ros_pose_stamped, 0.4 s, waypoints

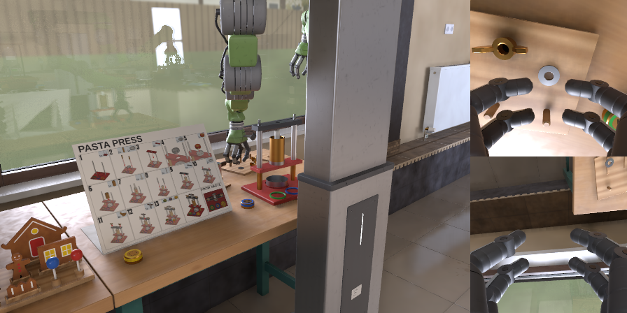R 532 -514 377, 25 -4 -97, 9 100 -2, 48, tips 18 -32 146, 18 32 147, -18 31 146, -18 -32 146. L 504 -104 32, 0 0 -100, -35 94 0, 30, tips 18 23 130, 18 -23 130, -18 -23 131, -18 23 131. Base. Camera -696 821 509, 76 -58 -28, -61 -79 -2
right_pose: {position: {x: 0.5319, y: -0.5138, z: 0.3766}, orientation: {x: 0.042, y: 0.991, z: -0.014, w: 0.128}}
right_gripper: {position: 0.0478}
right_thumb: {thumb_x: 0.0184, thumb_y: -0.0320, thumb_z: 0.1463}
right_index: {index_x: 0.0184, index_y: 0.0318, index_z: 0.1466}
right_middle: {middle_x: -0.0184, middle_y: 0.0313, middle_z: 0.1461}
right_ring: {ring_x: -0.0184, ring_y: -0.0319, ring_z: 0.1464}
left_pose: {position: {x: 0.5038, y: -0.1043, z: 0.0321}, orientation: {x: 0.179, y: -0.984, z: -0.002, w: 0.001}}
left_gripper: {position: 0.0304}
left_thumb: {thumb_x: 0.0182, thumb_y: 0.0231, thumb_z: 0.1304}
left_index: {index_x: 0.0184, index_y: -0.0234, index_z: 0.1304}
left_middle: {middle_x: -0.0184, middle_y: -0.0226, middle_z: 0.1305}
left_ring: {ring_x: -0.0184, ring_y: 0.0229, ring_z: 0.1307}
base: {forward: 0.0000, left: 0.0000, turn_left: 0.000}

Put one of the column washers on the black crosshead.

right_pose: {position: {x: 0.5322, y: -0.5136, z: 0.3765}, orientation: {x: 0.041, y: 0.991, z: -0.013, w: 0.126}}
right_gripper: {position: 0.0483}
right_index: {index_x: 0.0184, index_y: 0.0317, index_z: 0.1465}
right_middle: {middle_x: -0.0184, middle_y: 0.0317, middle_z: 0.1460}
right_ring: {ring_x: -0.0184, ring_y: -0.0317, ring_z: 0.1464}
left_pose: {position: {x: 0.5046, y: -0.1043, z: 0.0074}, orientation: {x: 0.180, y: -0.984, z: -0.002, w: -0.001}}
left_gripper: {position: 0.0297}
left_index: {index_x: 0.0184, index_y: -0.0230, index_z: 0.1303}
left_middle: {middle_x: -0.0184, middle_y: -0.0225, middle_z: 0.1306}
left_ring: {ring_x: -0.0184, ring_y: 0.0234, ring_z: 0.1308}
base: {forward: 0.0002, left: 0.0001, turn_left: 0.000}
